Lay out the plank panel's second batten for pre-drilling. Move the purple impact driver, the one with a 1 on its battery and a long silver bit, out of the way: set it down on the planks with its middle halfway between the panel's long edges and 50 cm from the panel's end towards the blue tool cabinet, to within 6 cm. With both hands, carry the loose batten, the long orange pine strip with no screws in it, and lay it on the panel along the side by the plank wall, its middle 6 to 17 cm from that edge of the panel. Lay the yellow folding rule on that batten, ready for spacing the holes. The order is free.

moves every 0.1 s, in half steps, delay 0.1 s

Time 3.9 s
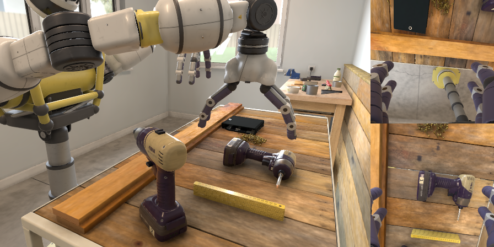C517 R553560443504599513594501465202t529362720i529637720m471637720r471363720e436498412 L513531546500600500461500408202t529617735i529383735m471383735r471617735e481467657

R553522498496518493500
R538526500496512493500
R521524499495508496500
R511514498
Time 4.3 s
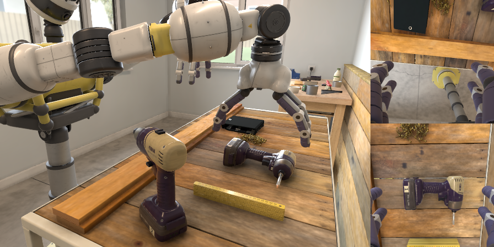C517 R564565443506599513589500453202t529362720i529637720m471637720r471363720e442504429 L514531546500600500462500408202t529617735i529383735m471383735r471617735e481467657

R506502501
R503498501
hold
hold
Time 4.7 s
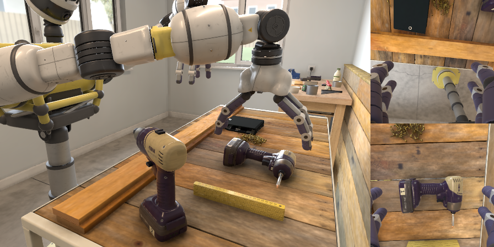C517 R565567443508599511588499452202t529362720i529637720m471637720r471363720e442505430 L513531546500600500462500408202t529617735i529383735m471383735r471617735e481467657

R503512498502502499500
R507528496500504500500
R507546496
R506558501
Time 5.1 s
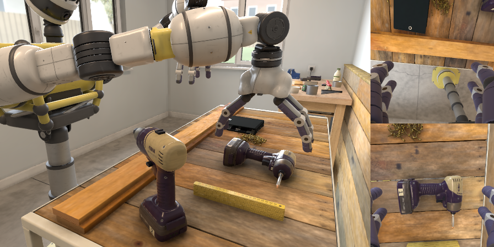C517 R565569442508599511587499451202t529362720i529637720m471637720r471363720e443506429 L513531545500600500462500408202t529617735i529383735m471383735r471617735e481467658

R502564499
R502560499e492520460
R500546500e493512469
R500532500502500499500
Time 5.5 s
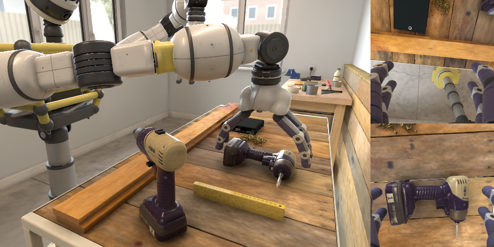C517 R566582442508599511587498450202t529362720i529637720m471637720r471363720e443512424 L513531545500600500461500408202t529617735i529383735m471383735r471617735e481466658

R501516502
R502504499
hold
Rt500506505i500495504m500496504r500505504
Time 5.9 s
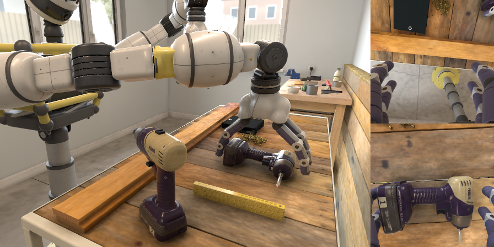C517 R566587442508599511587498450202t529362720i529637720m471637720r471363720e442513421 L513531545500600500461500408202t529617735i529383735m471383735r471617735e481467657

Rt500512510i500489509m500489509r500511509
Rt500512509m500489509
Rt500511508i500489508m500487509r500503502
Rt500497497i500488508m500487508r500497497
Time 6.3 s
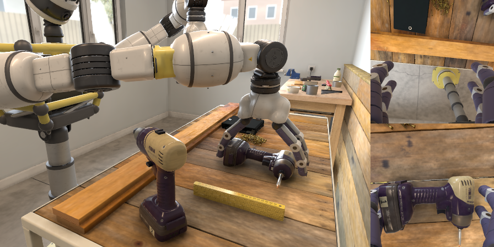C517 R566587442508599512587499450202t529371728i529630727m471630727r471368726e442513421 L513531546500600500461500408202t529617735i529383735m471383735r471617735e481467657

Ri500488506m500487506
Ri500487504m500500499
Rt500501500i500498500m500496501r500500501
Rt500512505i500485505m500482506r500516507
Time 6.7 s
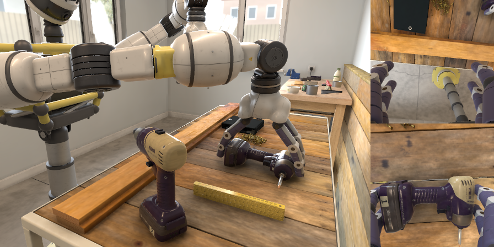C517 R566587442509599511587498451202t529369725i529618733m471622732r471366723e442513421 L513531545500600500461500408202t529617735i529383735m471383735r471617735e481467657

Rt500523509i500468509m500464511r500532512
Rt500529510i500453510m500451511r500543513
Ri500454510m500452511r500538512
Ri500453509r500534510
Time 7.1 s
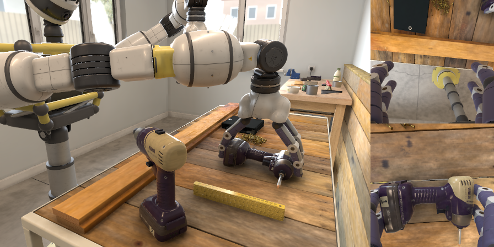C517 R566586442508599511587498450202t529376728i529616734m471619733r471376727e442513421 L513531546500600500461500408202t529617735i529383735m471383735r471617735e481467657

Rm500453510r500532510
Ri500454509r500531510
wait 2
R498486501
R495470503
R479454511500498500500
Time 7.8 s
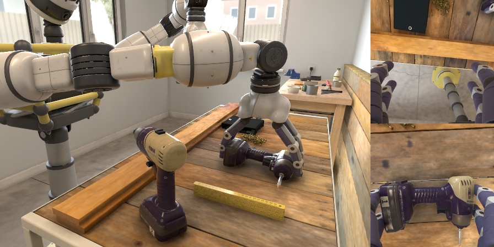C517 R566586442508599511587498450202t529376728i529616734m471619733r471377727e442513421 L513531545500600500461500408202t529617735i529383735m471383735r471617735e481467657

R457444518500496500500
R435452524502494499500i500456509r500535511e459452408
R423470527503492501500e452460405
R416490531504490502500e457474416
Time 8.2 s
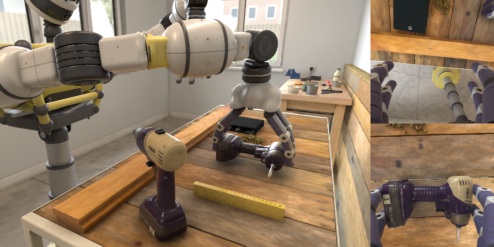C517 R558579445509599510588497452202t530375728i529614735m471616734r471377727e436505408 L513531545500600500461500408202t529617735i529383735m471383735r471617735e481467658

R412500533505490504500e463482429
R433510525505492504500e475494452
R462522514e492510476
R486526504504498507500e504522495
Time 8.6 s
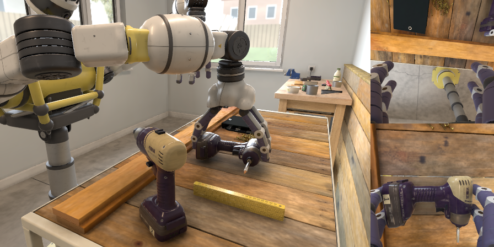C517 R542581452510599510590495457202t529375729i529614735m471616734r471377727e427501391 L513531545500600500461500408202t529617735i529383735m471383735r471617735e481467658

R497522502e507518503
R499520503e502510499
R499522503t500523507i500462508m500460509r500532510e496504490
Rt500510504i500483505m500482506r500514506
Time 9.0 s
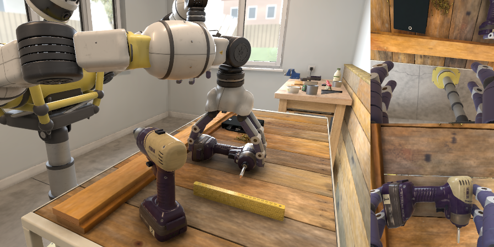C517 R540584452504599513591501458202t530375729i529614735m471617734r471377727e429504392 L513531546500600500461500408202t529617735i529383735m471383735r471617735e481467657

Rt500499500i500501500m500501500r500499500
Rt500497498i500502500m500502500r500497498
Rt500496497i500504499m500503499r500496497
Rt500489492i500519488m500517488r500485492
